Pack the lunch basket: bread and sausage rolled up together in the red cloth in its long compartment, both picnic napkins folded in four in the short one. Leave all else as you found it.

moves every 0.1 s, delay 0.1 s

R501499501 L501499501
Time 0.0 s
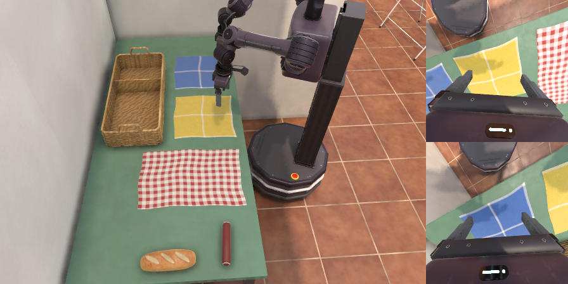C549 R514753617500600500468500405110e578648654 L512743528500600500468500405110e576658490

R501498501 L501498500
R501496500e498497499 L502495500e498496501
R502492500e498493499 L502492501e498492500
R502488500e498490499 L502488501e498488500
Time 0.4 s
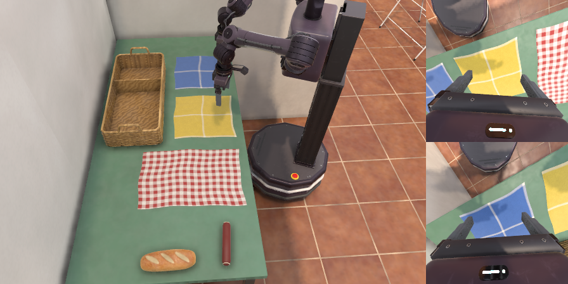C549 R514751617500600500468500405110e578646653 L512740528500600500468500405110e576656490

R501485501e498487499 L502485500e498485501
R501481501e498483499 L501481500e498482501
R501478501e499481499 L501478501e498480501
R502475500e500480499 L501475501e499478502
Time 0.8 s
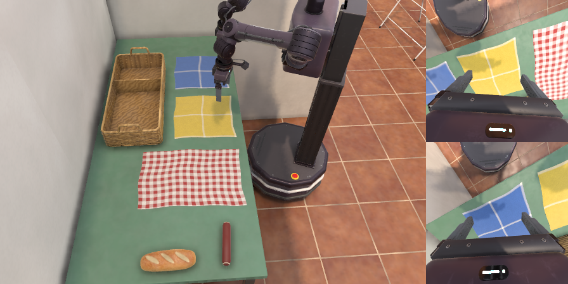C549 R514743617500600500468500405110e579639654 L512733528500600500468500405110e577648490

R501475501e501479499 L502475501e499478502
R501477501e500480499 L502477501e499479501
R501479501e498481499 L501479500e498480500
R501480500e498481499 L501479500e497480500
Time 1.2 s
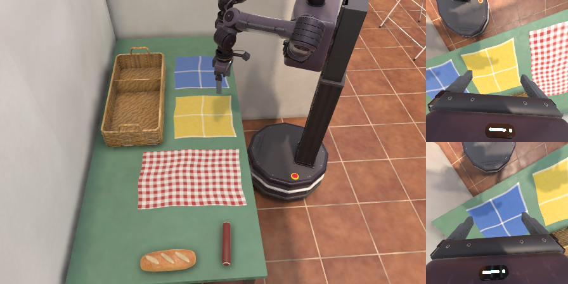C549 R514733617500600500468500405110e579629654 L512723528500600500468500405110e577639490

R501480500e498481499 L501479501e497479500
R502479501e498481499 L501479501e498479501
R502480501e498481499 L502480501e498480501
R502479501e499481499 L502479501e498480501
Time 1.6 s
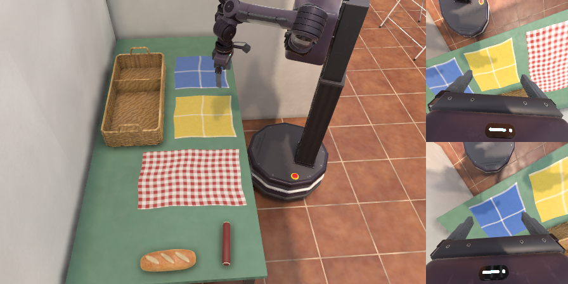C549 R514724617500600500468500405110e579620654 L512714528500600500468500405110e577630490

R501480501e498481499 L501479500e498480501
R501480500e498481499 L501480500e497480500
R501479500e498481499 L502479501e498479500
R502479500e498481499 L502479501e498479501
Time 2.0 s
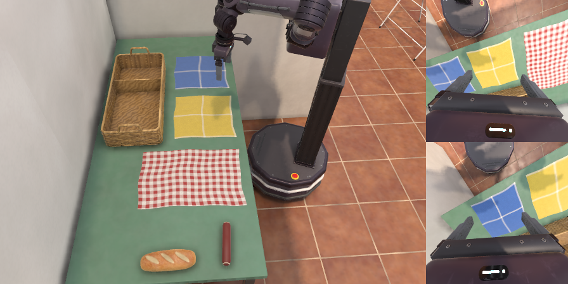C549 R514715617500600500468500405110e579611654 L512705528500600500468500405110e577621490

R502480501e498481499 L502479501e498480501
R502479501e499481499 L502478500e498480501
R501478501e499481499 L501479500e498480501
R501479501e498481499 L501480501e497480501
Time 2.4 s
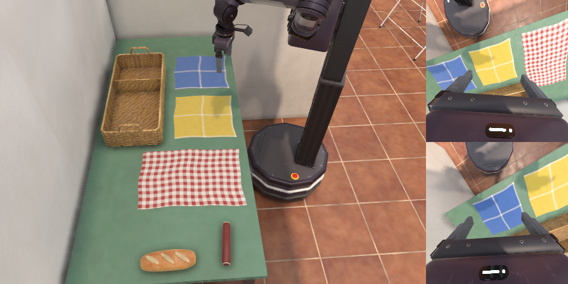C549 R514705617500600500468500405110e579603654 L512695528500600500468500405110e577612490

R501481501e498481499 L501480501e497480500
R502480501e498481499 L502478501e498479501
R502479501e498481499 L502479501e498479501
R502478500e498481499 L502479501e498480501
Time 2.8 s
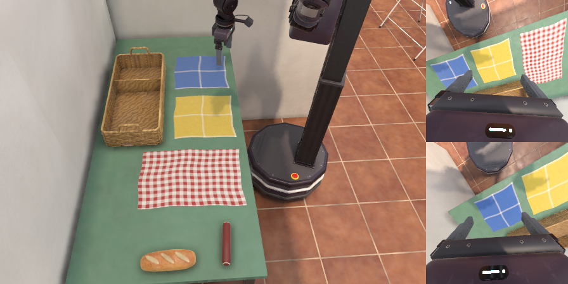C549 R514698617500600500468500405110e579594654 L512687528500600500468500405110e577603490

R501480500e498482498 L502480500e497480500
R501480501e498481498 L501480500e497480500
R502480501e498481499 L501480501e497479501
R502478501e499481499 L502478501e498479501
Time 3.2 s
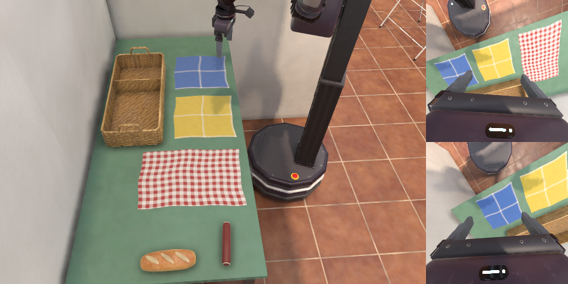C549 R514689617500600500468500405110e579585654 L512678528500600500468500405110e577594490

R502479501e498481499 L502478501e498480501
R502479501e498481499 L502479501e498480501
R502480501e497482499 L502480501e498480501
R501480501e498482499 L502480500e498480501
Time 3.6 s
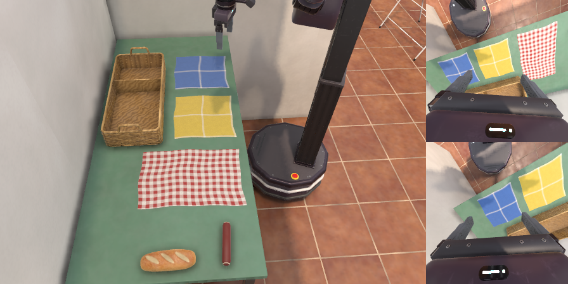C549 R514680617500600500468500405110e579576654 L512669528500600500468500405110e577586490

R501481500e498482498 L501480500e497480501
R501480500e498482498 L501480501e497480501
R502481501e497482499 L502481501e497481500
R502484501e496483499 L502484501e496481499
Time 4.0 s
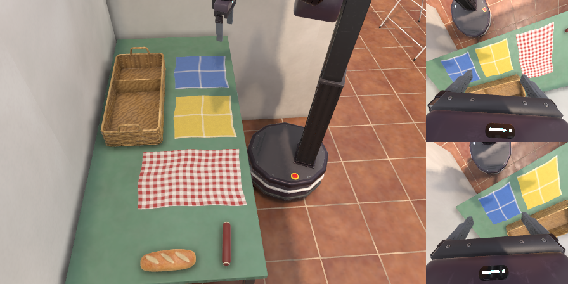C549 R514672617500600500468500405110e579567654 L512661528500600500468500405110e577577490

R502488501e495486499 L502487501e496484499
R502492501e497492499 L502491501e497490500
R502496501e498497498 Le498496501
L502498500
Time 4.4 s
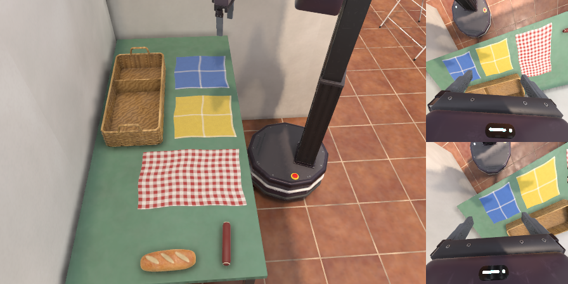C549 R514668617500600500468500405110e578563654 L512658528500600500468500405110e576573490

hold
hold
L502498501
B500501500
B501505502
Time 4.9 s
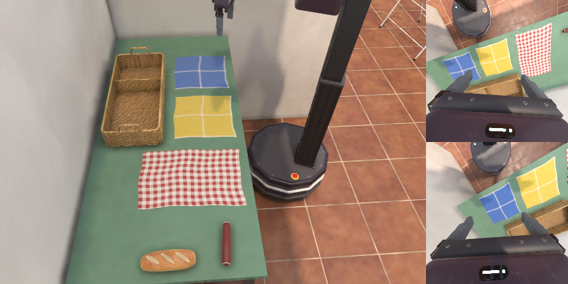C549 R514668617500600500468500405110e578563653 L512657528500600500468500405110e576572490

B503510504
B504515506
B505520507
B507524509
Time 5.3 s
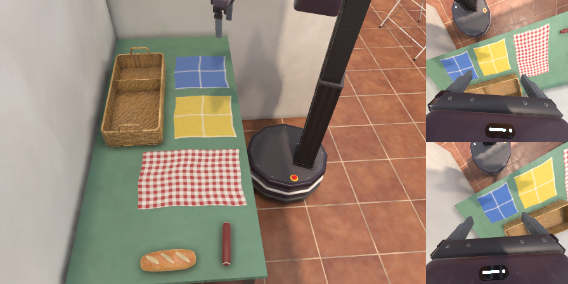C549 R511668610500600500470500405110e574563647 L510657521500600500470500405110e575572484

B508529511
B509533512
B510536513
B511540515
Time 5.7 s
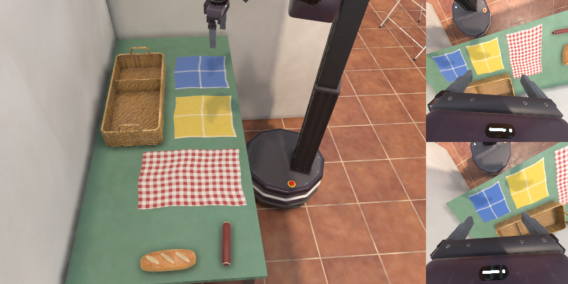C549 R500668591500600500474500404110e564563633 L503657502500600500474500404110e570572470

B511543517
B512547517
B512549518
B513552519
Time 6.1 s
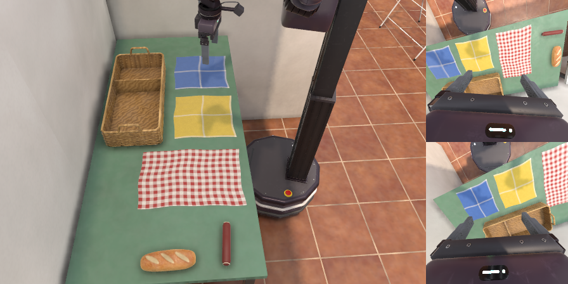C549 R490668570500600500478500402110e551563612 L498657481500600500478500402110e566572450

B514553520
B514555521
B514556521
B515557521
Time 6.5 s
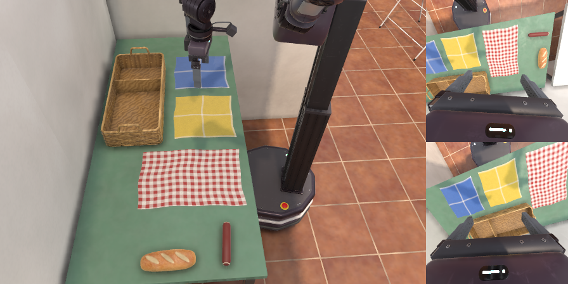C549 R477668537500600500485500401110e536563587 L491657448500600500485500401110e562572425

B515558521
B515558522
B514557522
B514555521
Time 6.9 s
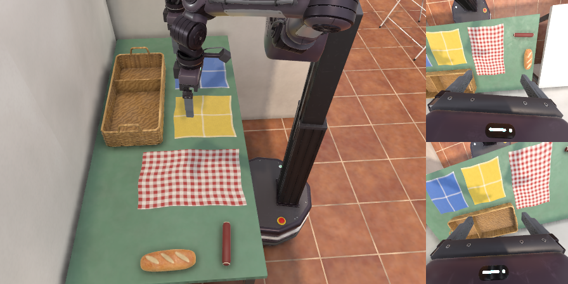C549 R467668505500600500492500400110e523563559 L487658417500600500492500400110e559572400

B514554520
B514552519
B513550519
B512548518
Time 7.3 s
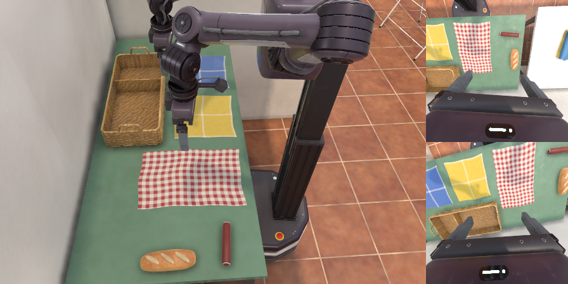C549 R461668479500600500497500400110e512563533 L485657393500600500497500400110e558572376

B512545517
B511542516
B510538514
B509534512
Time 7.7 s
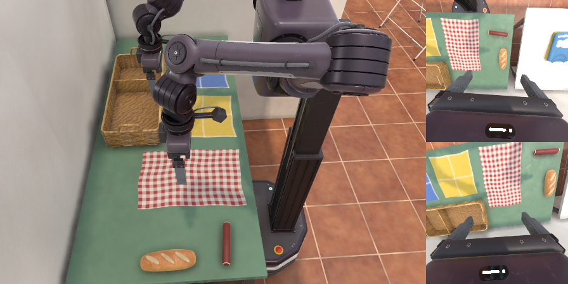C549 R456668453500600501502501400110e505563512 L484658368500600501502501400110e558572357

B508530511
B507526510
B506522508
B505517506
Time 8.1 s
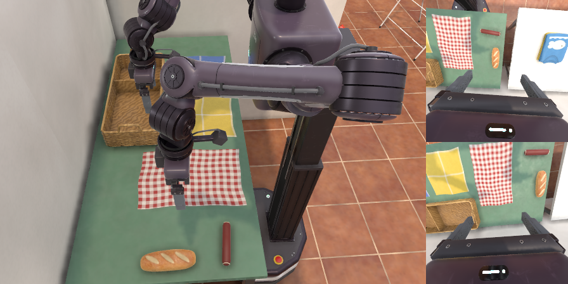C549 R454668440500600500505500400110e500563498 L484657356500600500505500400110e558572345

B503512505
B502507503
hold
hold
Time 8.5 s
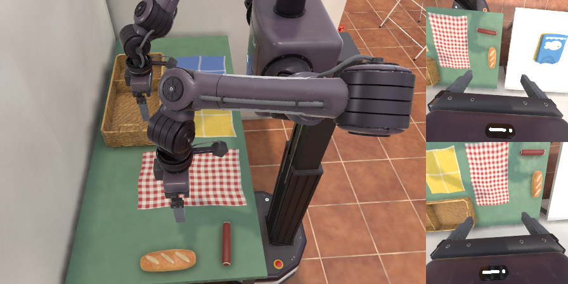C549 R453668435500600500506500400110e499563494 L485657351500600500506500400110e559572341

hold
hold
hold
hold
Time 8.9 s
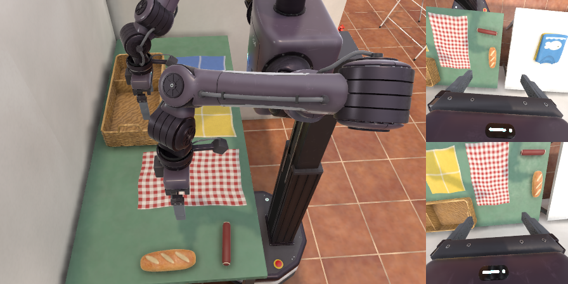C549 R453668436500600500506500400110e499563494 L485657352500600500506500400110e559572341

hold
R502501501
R504503501499501499500
R505506500498502498500
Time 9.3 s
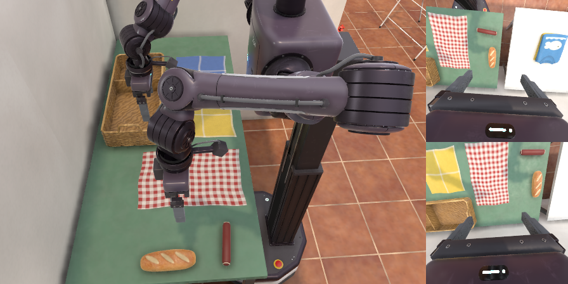C549 R454669435501600500505499400110e499563494 L485657352500600500506500400110e559572341

R506509498497502498500
R508512496497502498500
R510514494497503497500
R512516493496504496500e483514505
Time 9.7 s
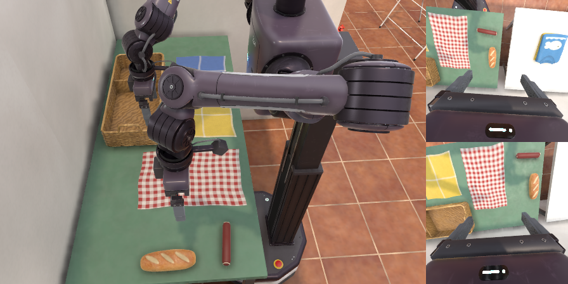C549 R457674433505600496501496400110e495566495 L484657352500600500506500400110e558572341

R513518492496504496500e480516507
R515519492495505495500
R517521491494506494500
R520522490494507493500e480522508
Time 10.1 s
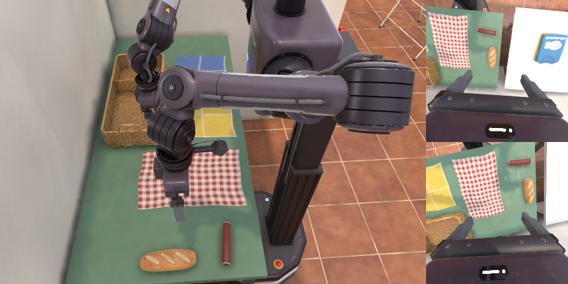C549 R463683429512599488493489401110e487573498 L484657352500600500506500400110e558572341

R522522489494508493500e479526509
R523522488494509493500e479528510
R524521488494510492500e479530510
R526521487494511491500e480533511
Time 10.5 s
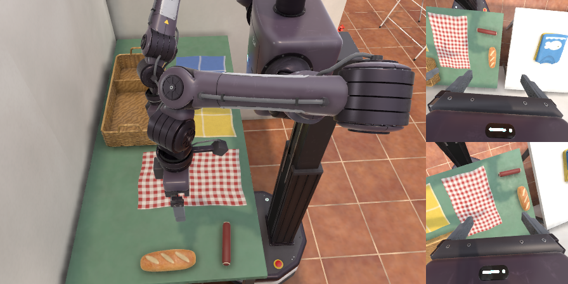C549 R474694422522594476476481405110e478585503 L484657352500600500506500400110e559572341

R527520487494512490500e481536512
R528519487494514490500e483539513
R528518488494515489500e485541514
R528517488494515488500e488542514
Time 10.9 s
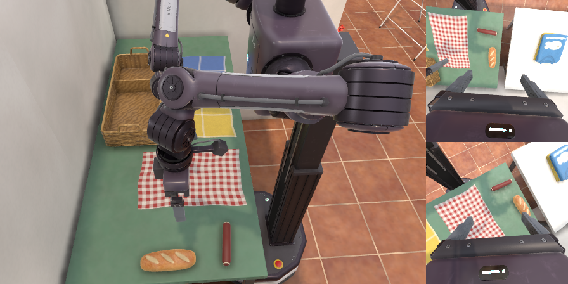C549 R484702417529589464456479413110e470601509 L484657352500600500506500400110e559572341

R527515488495517488500e491545514
R527514490496518487500e494547516
R526513491496519487500e497549518
R525513493497520486500e502552519
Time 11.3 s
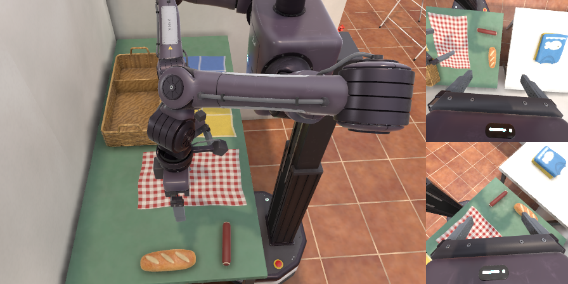C549 R495708412534579450430485430110e467621516 L484657352500600500506500400110e559572341

R524513495499520486500e506551518
R522512496500521485500e510549517
R521512498501522485500e514548518
R519512499501523485500e518546519
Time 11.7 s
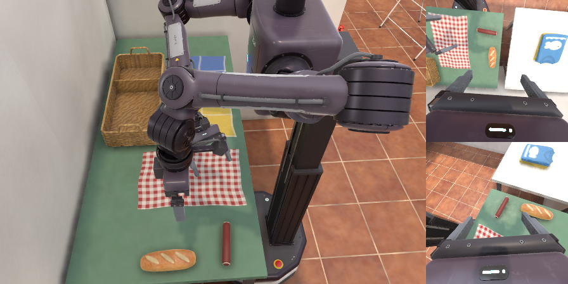C549 R505714410533572439410504456110e472643524 L484657352500600500506500400110e559573341

R517512500502524484500e522544518
R513511501503526482500e526542518
R509510501504528481500e529540517
R504509501505531480500e531537516
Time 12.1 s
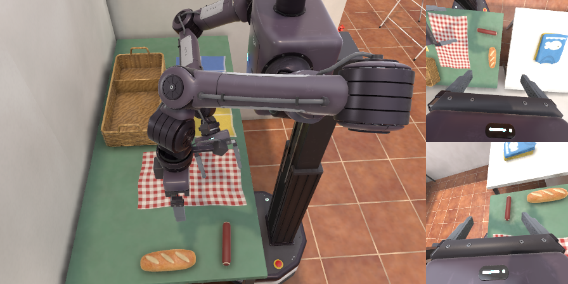C549 R510719409525567430405530495110e483662532 L485657352500600500506500400110e559572341

R500508503505533479500e533533515
R496509505505535478500e535530515
R493512508506536477500e537527513
R492514512506537476500e538523512
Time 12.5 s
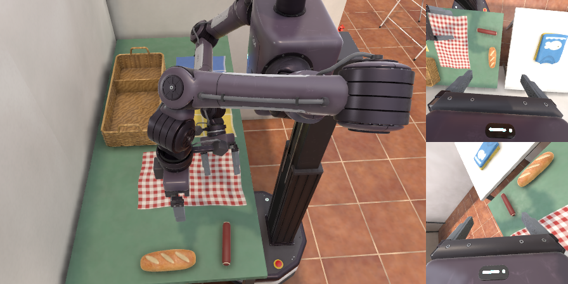C549 R508725412508568427437560549110e498676539 L485657352500600500506500400110e558572341

R492516517506537477500e538519512
R493519522507536478500e539516512
R495521526508535478500e538513511
R498523530508535479500e537510511
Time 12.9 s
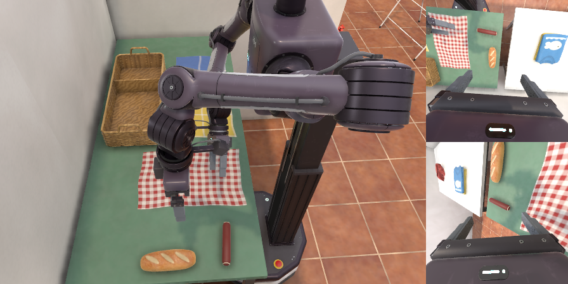C549 R505732420496575434488566574110e515683544 L485657352500600500506500400110e558572341

R501525534509534480500e537507511
R504524536509533481500e536504510
R507524538510532483500e534501510
R510523540510530484500e532499509
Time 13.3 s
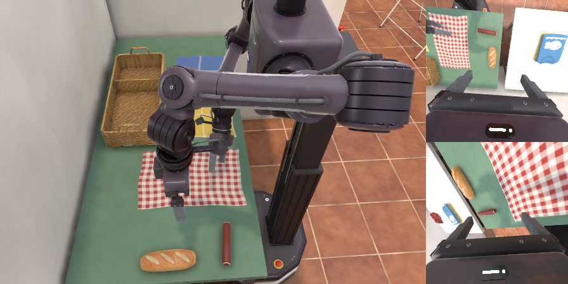C549 R506743435489585449545550574110e531685549 L485657352500600500506500400110e558572341

R512522540510529486500e530498509
R514520540510527487500e528496508
R516517539511525489500e525495507
R517515538511523490500
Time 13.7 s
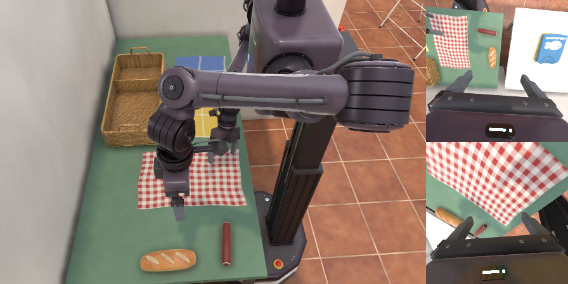C549 R512752453490594468580527554110e544683553 L485657352500600500506500400110e558572341

R518514536510522491500
R517512534509520493500
R516509532509517494500
R516507529509515494500
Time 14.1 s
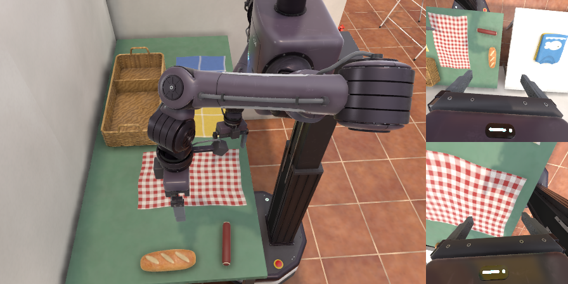C549 R519757468494599485595510529110e552679557 L485657352500600500506500400110e558572341

R515506526508514495500
R514504522507512496500
R512503519506509497500
R509502515504507498500
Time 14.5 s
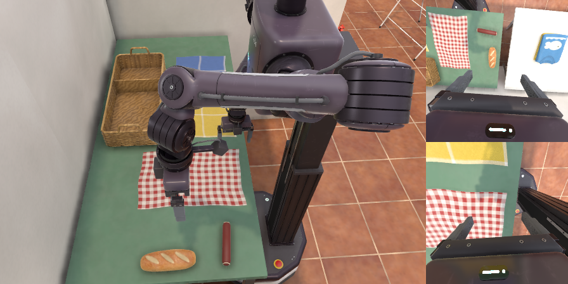C549 R525760479499600497599501511110e558677558 L485657352500600500506500400110e558572341

R507502512503506499500
R505501508503504499500
R503500504
R502500502
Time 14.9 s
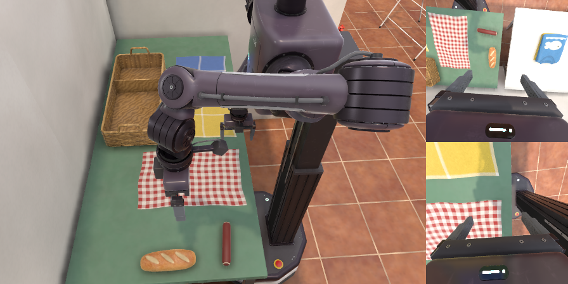C549 R526760481500600500600500506110e560676558 L484657352500600500506500400110e558572341

R501500501
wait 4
R502500501
hold
hold
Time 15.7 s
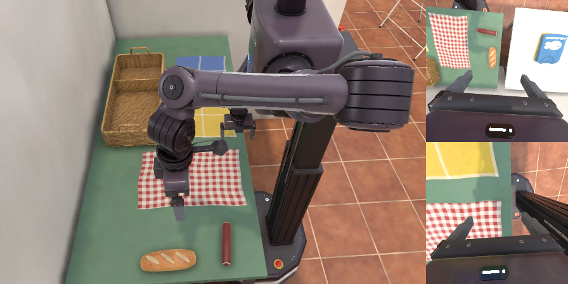C549 R527760481500600500600500506110e559676559 L485657352500600500506500400110e558572341

R501499501
hold
L500501501500501501500
L497503502500504502500
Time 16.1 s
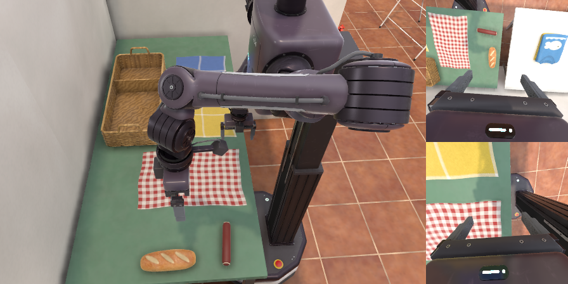C549 R527760481500600500600500506110e559675559 L484658352499600500504500400110e558573341

L495505503501506502500e497507494
L492507503502507503500e495510491
L489509503502509504500e495512489
L487511504501511505500e495515487
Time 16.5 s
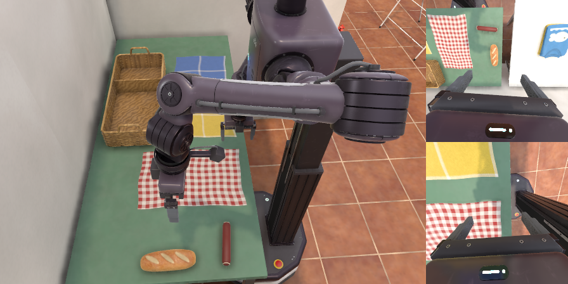C549 R527760481500600500600500506110e559675559 L480662353495600503492503400110e556576337

L485513505501513507500e495518487
L483514507502514508500e495520486
L481515509502515509500e494524485
L479516510501516510500e493527484
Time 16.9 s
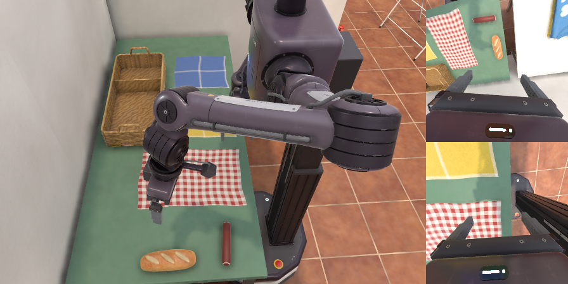C549 R527760481500600500600500506110e559676559 L472667355485599507473503404110e554585331

L478517511501517511500e493531484
L476518513501517512500e493535484
L475519515500517513500e493538485
L474518516499516515500e493540488
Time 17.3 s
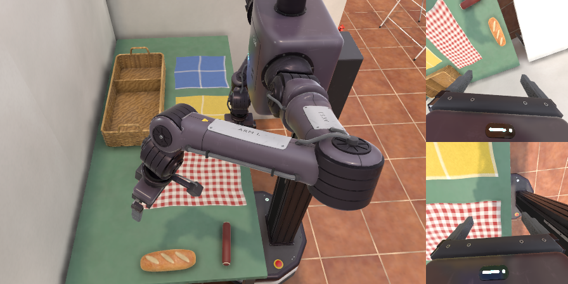C549 R526760481500600500600500506110e559675559 L460677361469594515446495416110e551600324

L474517517499515515500e494542490
L474516518499515516500e495544493
L474516517497513516500e495547495
Re498500500 L475516517496511516500e495551499
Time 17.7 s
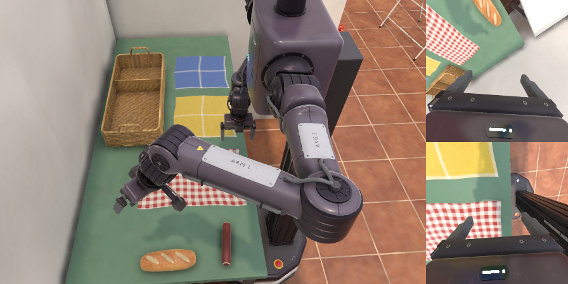C549 R526760481500600500600500506110e560676559 L449683367453586520433481428110e548619321

L477516516495509515500e497552502
L478514516494508515500e499552506
L481516515493506514500e499552511
L484516513492504512500e500552515
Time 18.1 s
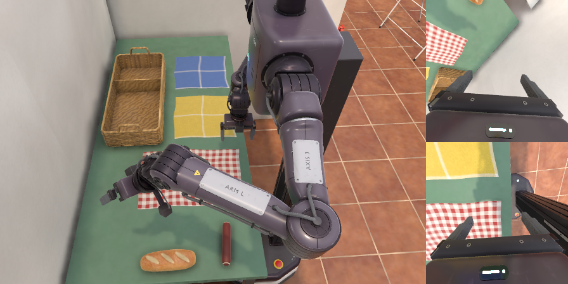C549 R526760481500600500600500506110e559676559 L438692374436575519432458440110e547642324

L487517512492502510500e502551519
L490518510491501508500e504550523
L493519509490500506500e505548527
L496518507490498504500e505545531
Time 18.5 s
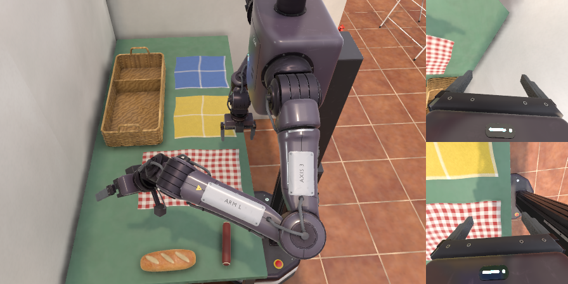C549 R526760481500600500600500506110e559675559 L434699378429570511436444447110e549664333

L498518505491497501500e506542533
L500518503491496499500e505538536
L502518501492495497500e505535538
L504519499493494495500e504532540
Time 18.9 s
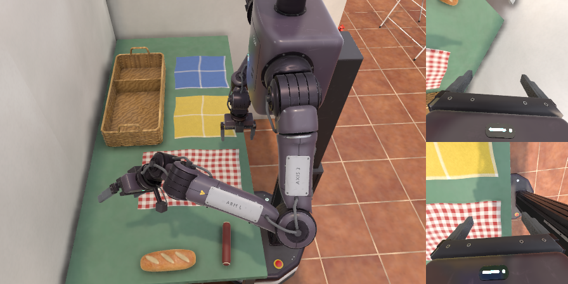C549 R526760482500600500600500506110e559676559 L433709379431572496438439451110e551681349

L506519499495494493500e503527540
L509520499496494491500e502523540
L511521498498493490500e501519539
L513522497500492489500e500516538
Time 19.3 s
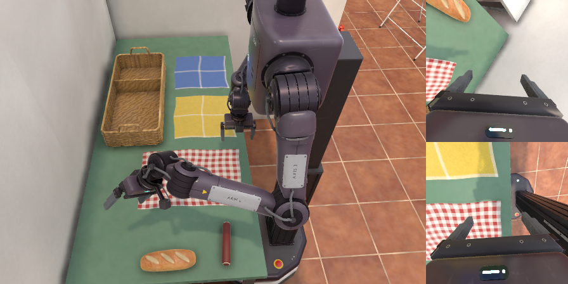C549 R526760482500600500600500506110e559676559 L437718378443581487435446447110e553692367

L515523495502490487500e498513537
R501500500 L517526491505487486500e497509535
L519531486509481486500e496507531
L522536480512473486500e494506528
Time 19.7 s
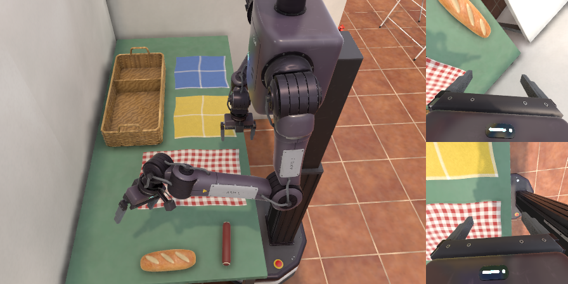C549 R526760482500600500600500506110e559675559 L443729374462591485438463431110e552696383

L525538476513468486500
L527537477512467487500
L526533480511468489500
L524527485509471491500
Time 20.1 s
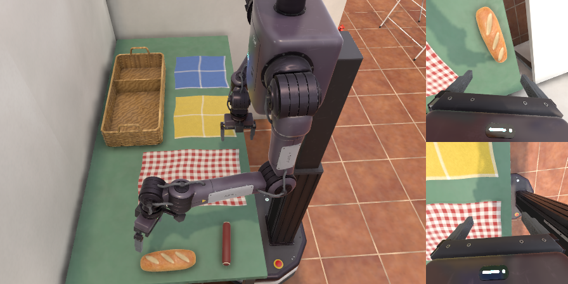C549 R526760482500600500600500506110e559676559 L454746365487599491475488404110e548698392

L521523489507476492500
L517518492506481494500
L513513495504485495500
L510509498503490496500
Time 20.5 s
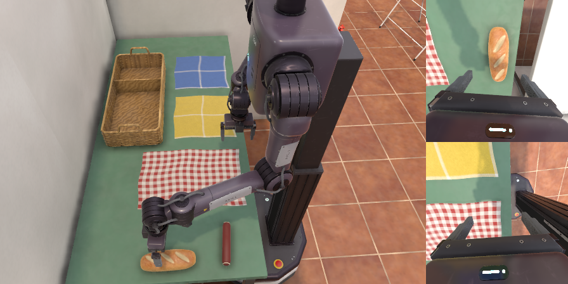C549 R526760482500600500600500506110e559676559 L462754361498600499505499400110e547698395

L506504499501495498500
L502501500500498500500
hold
hold
L501499500
